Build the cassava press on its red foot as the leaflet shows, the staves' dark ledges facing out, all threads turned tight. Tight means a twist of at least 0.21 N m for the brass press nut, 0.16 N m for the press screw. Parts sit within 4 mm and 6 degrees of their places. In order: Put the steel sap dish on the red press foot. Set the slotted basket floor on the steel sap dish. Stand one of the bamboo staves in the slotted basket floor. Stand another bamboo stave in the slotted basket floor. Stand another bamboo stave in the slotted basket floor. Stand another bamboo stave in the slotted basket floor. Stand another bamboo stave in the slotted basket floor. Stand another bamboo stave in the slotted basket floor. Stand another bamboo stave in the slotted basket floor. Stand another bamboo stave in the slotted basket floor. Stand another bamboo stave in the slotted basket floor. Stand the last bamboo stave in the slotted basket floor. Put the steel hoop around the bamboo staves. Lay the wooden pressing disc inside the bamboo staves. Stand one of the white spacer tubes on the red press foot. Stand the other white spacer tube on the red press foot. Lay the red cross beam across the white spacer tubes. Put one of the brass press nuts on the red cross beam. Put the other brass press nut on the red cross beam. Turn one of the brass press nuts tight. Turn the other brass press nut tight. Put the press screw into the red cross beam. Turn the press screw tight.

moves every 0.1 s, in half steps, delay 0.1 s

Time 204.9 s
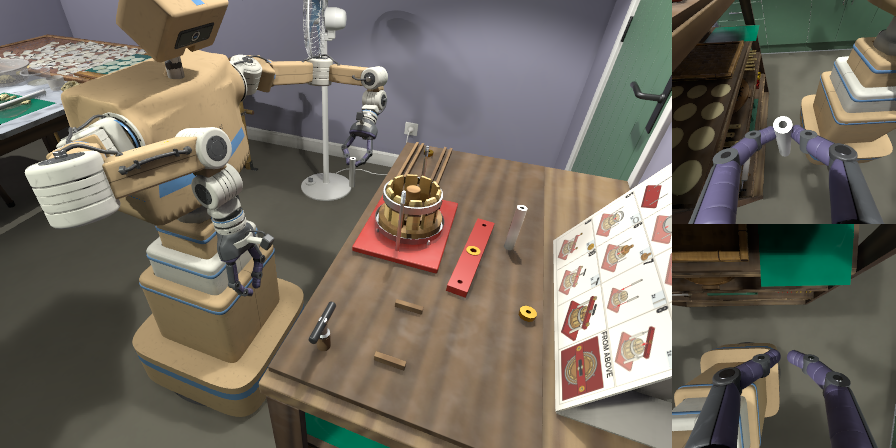C538 R457654393515598490456498410007t500488646i500511647e409576365 L515659536469559426408500539013t500515646i500485646e485607603

R498454499e500462504 L496452498e502460494
R498462499e501466503 L496462498e503464493
R498464499e501466503 L498464499e503464493
R497462501e501466503 L498462499e503464493
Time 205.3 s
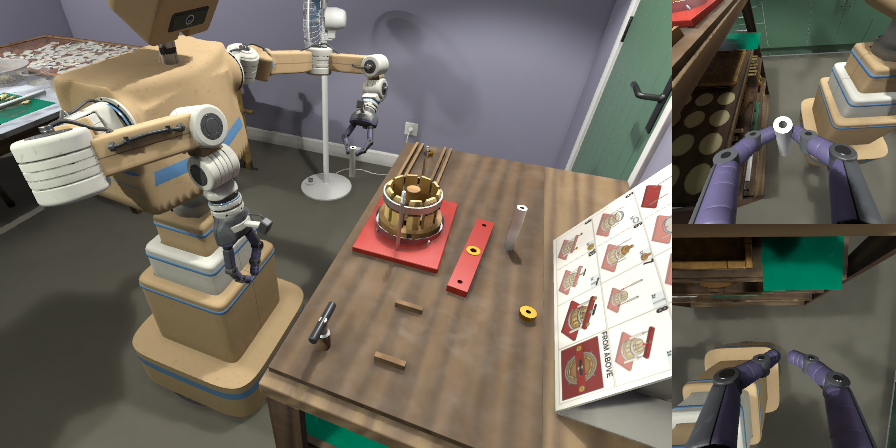C538 R457645393515598490456498410007t500488646i500511647e409567365 L514650536469559426408500539013t500515646i500485646e485599603

R497464501e501470503 L496464498e503466493
R498468499e501470503 L496466498e503466493
R498466499e501468503 L496464498e503466493
R498462499e501466503 L496460498e503464493
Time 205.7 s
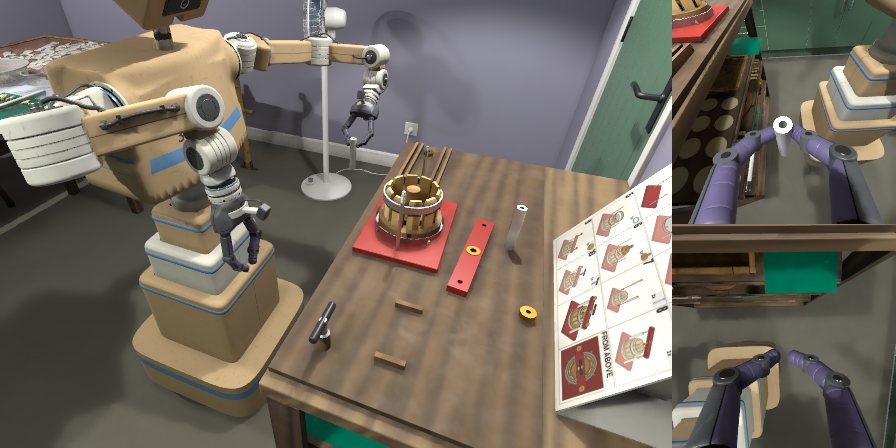C538 R457638393515598490456498410007t500488646i500511647e408560366 L515643536469559426408500539013t500515646i500485646e485591602

R496460500e501466503 L496460498e503462493
R496462500e501464503 L496460498e503460493
R498462499e501464503 L496460498e503460493
R498460499e501464503 L498458499e503460493
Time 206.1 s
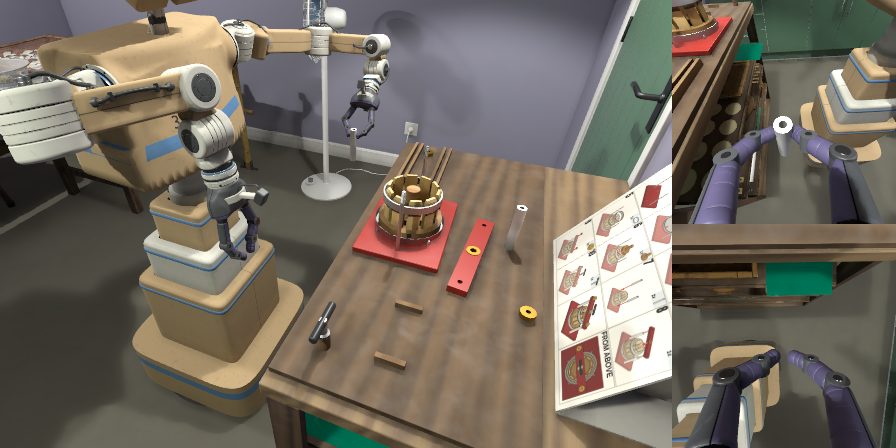C538 R457629393515598490456498410007t500488646i500511647e408552366 L514634536468559426408500539013t500515646i500485646e485582602

R496462498e501466503 L498460499e503464493
R498464499e501466503 L496462498e502464494
R497468501e504470502 L496466498e502468494
R497468501e502472501 L496466498e503468493
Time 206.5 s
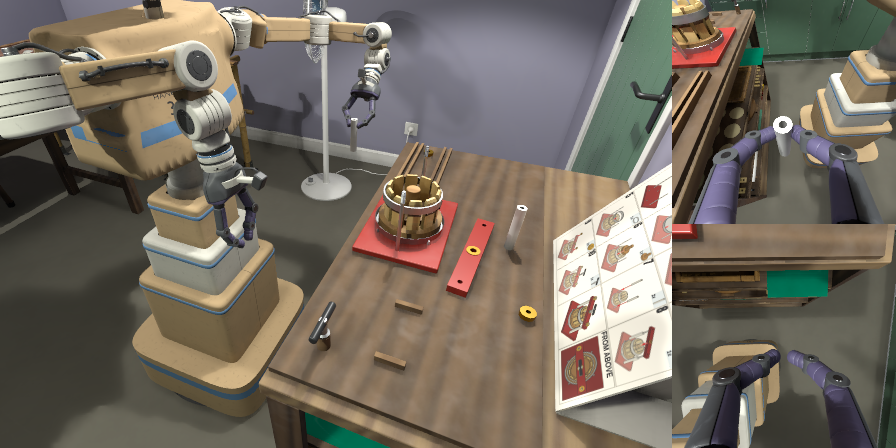C538 R457622393515598490456498410007t500488646i500511647e408544366 L515627536469559426408500539013t500515646i500485646e485574601

R496464498e502468501 L496464498e503468493
R496462498e501466503 L496462498e503466493
R496464498e502468501 L496462498e502464494
R498464499e504468502 L496462498e502464494
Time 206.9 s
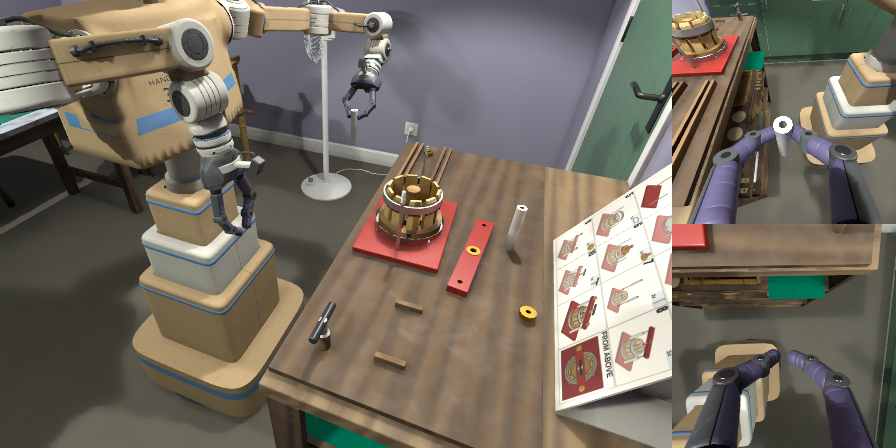C538 R457614393515598490456498410007t500488646i500511647e407537367 L515619536469559426408500539013t500515646i500485646e485567601

R498464499e504468502 L496464500e503466493
R496464500e504466502 L496464500e503466493
R496462500e501464503 L496460498e503462493
R498464499e504466502 L496462498e503462493
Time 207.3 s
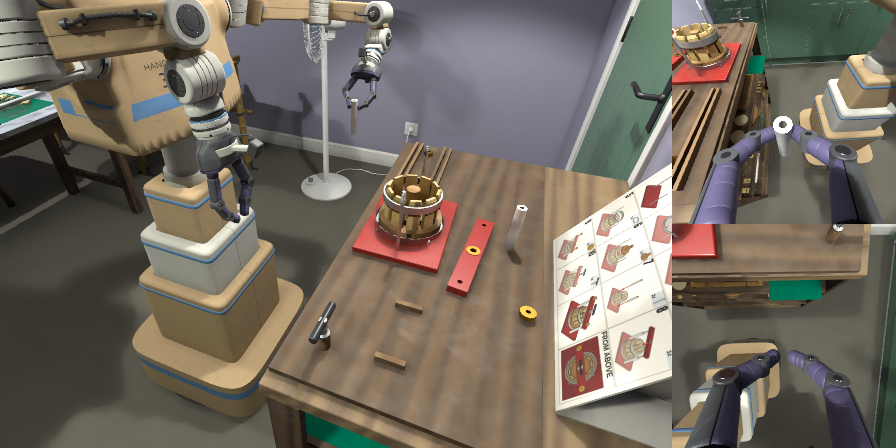C538 R457607393515598490456498410007t500488646i500511647e407530367 L515612536469559426408500539013t500515646i500485646e485559601

R498460499e504464502 L496460498e503462493
R498456499e503460503 L496456498e503460493
R496460498e501462503 L496458498e502460494
R496466500e504468502 L496464498e503464493
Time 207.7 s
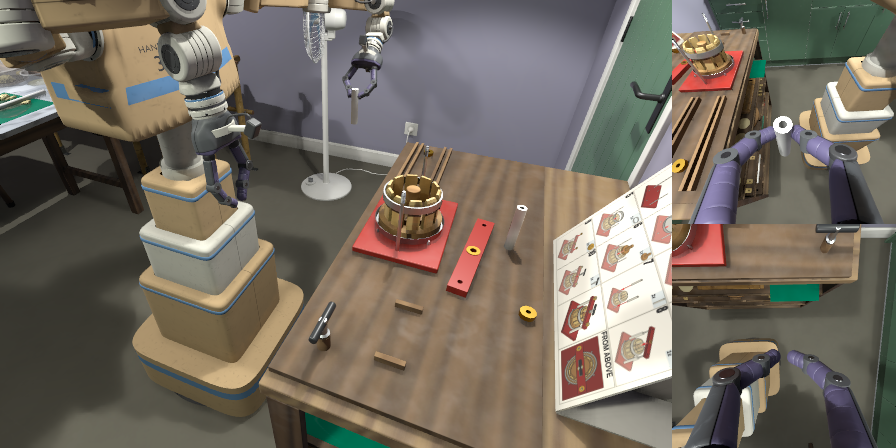C538 R457598393515598490456498410007t500488646i500511647e407521367 L515603536469559426408500539013t500515646i500485646e485550600

R496470500e504470502 L496468498e503466493
R498478499e506474500 L494476500499500502500e503472493
R498486499e504486502 L494486500e504482491
L496492498e504494491
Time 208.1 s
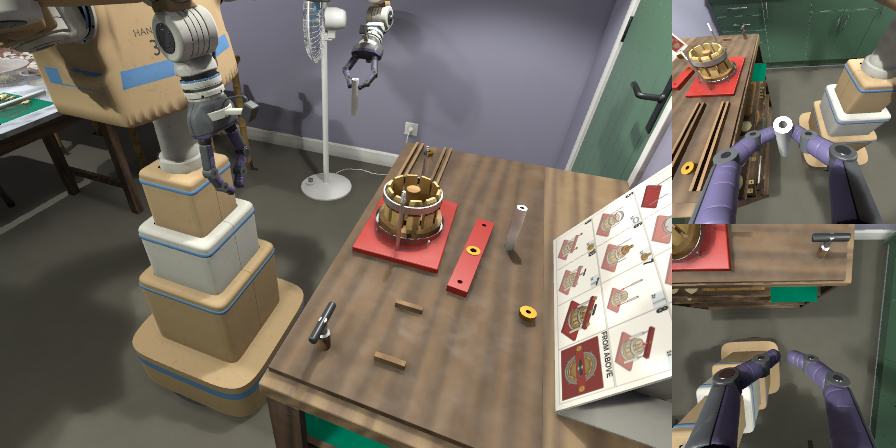C538 R457593393515598490456498410007t500488646i500511647e407514367 L515597536468559426408500539013t500515646i500485646e485543600

hold
hold
R496496498
hold
B501500500
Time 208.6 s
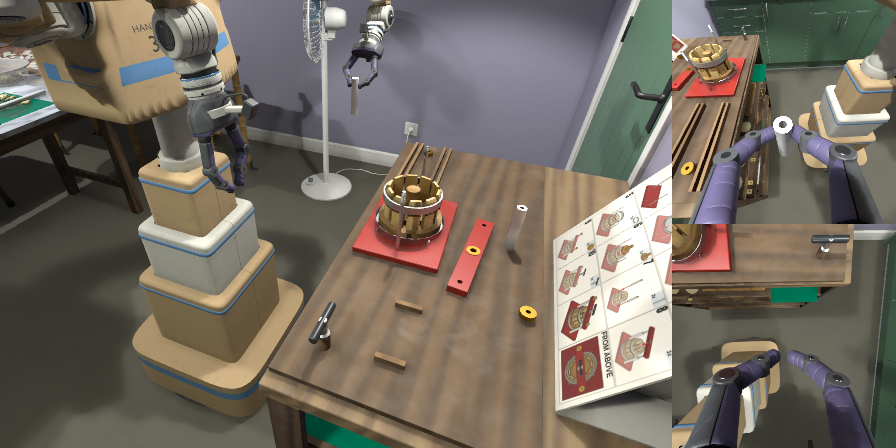C538 R457592393515598490456498410007t500488646i500511647e407514367 L515597536468559426408500539013t500515646i500485646e485542599

B505502503
B511504508
B518505512
B524507516
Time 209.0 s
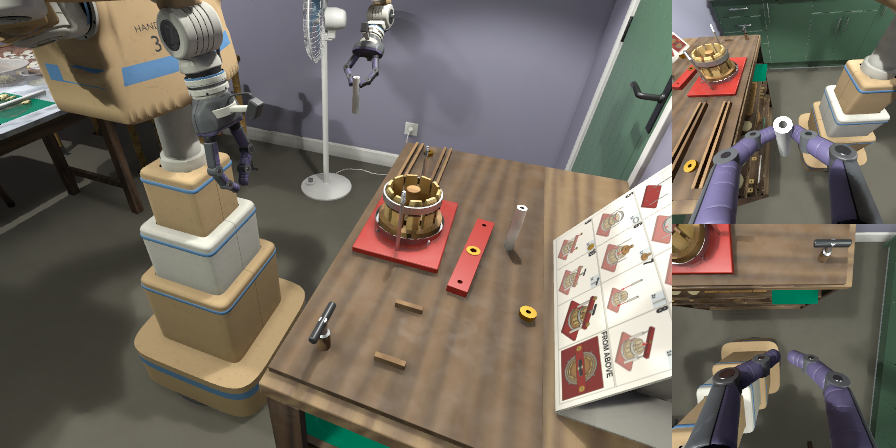C538 R460592394516598491457498410007t500488646i500511647e411514367 L516597538469559425408500538013t500515646i500485646e487542600

B529509519
B533511522
B537512525
B539513526
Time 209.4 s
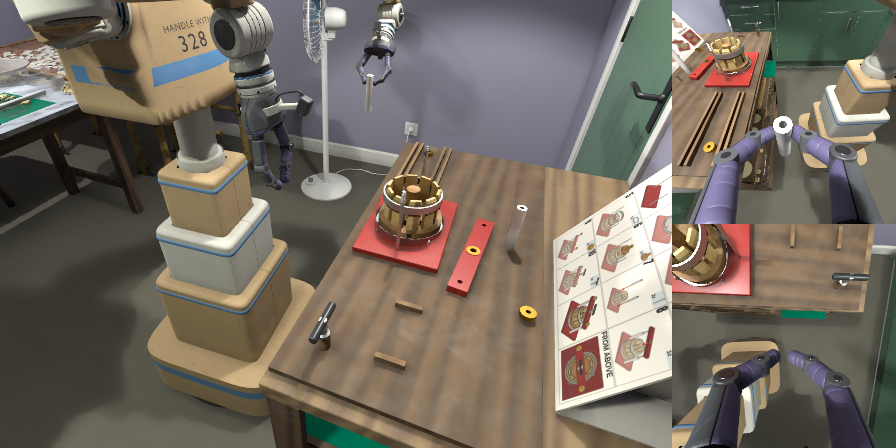C538 R480592397516598491462498408007t500488646i500511647e432514367 L527597543473559424406500533013t500515646i500485646e493542604

B541514527
B542514528
B541513527
B538512526
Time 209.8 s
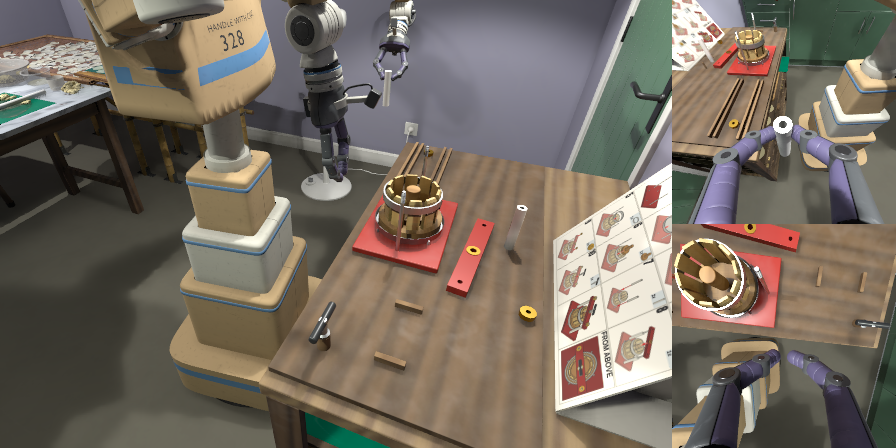C538 R506592403516598493470498405007t500488646i500511647e460514370 L541597554480559422403500525013t500515646i500485646e502542611

B534511523
R492496499500500500500 B531510520
B525508517
B520506513
